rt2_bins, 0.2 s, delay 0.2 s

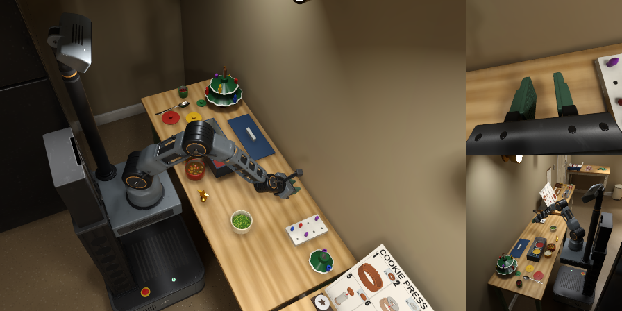R 624 -245 108, 79 -1 -62, -1 -100 1, 28. Base. Camera -36 -858 1397, 31 53 -79, 90 -44 6

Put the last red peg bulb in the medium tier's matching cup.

0 121 94 121 129 124 128 178 128 128 128
